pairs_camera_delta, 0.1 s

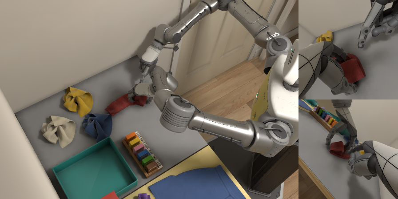R -17 -125 1800, -25 72 64, -53 46 -72, 0, tips 27 86 101, 31 118 131, 5 44 71, -10 41 63. L -38 -6 1742, -9 51 86, 96 26 -5, 60, tips 12 -13 134, 25 -89 135, 7 -89 135, -12 -90 131. Base. Camera 1504, 6 -52 -85

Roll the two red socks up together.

R: position x=+0 y=+0 z=+0 thumb thumb_x=+0 thumb_y=+0 thumb_z=+1 index index_x=+0 index_y=+1 index_z=-1 middle middle_x=+0 middle_y=+0 middle_z=+0 ring ring_x=+0 ring_y=+0 ring_z=+0 | L: position x=+0 y=+0 z=+2 rotation rx=+0.4 ry=-2.5 rz=+1.6 grip=-5 thumb thumb_x=+0 thumb_y=-4 thumb_z=+0 index index_x=+0 index_y=+3 index_z=+0 middle middle_x=+0 middle_y=+1 middle_z=+0 ring ring_x=+0 ring_y=+6 ring_z=+0 | base forward=+0 left=+0 turn_left=+0.0
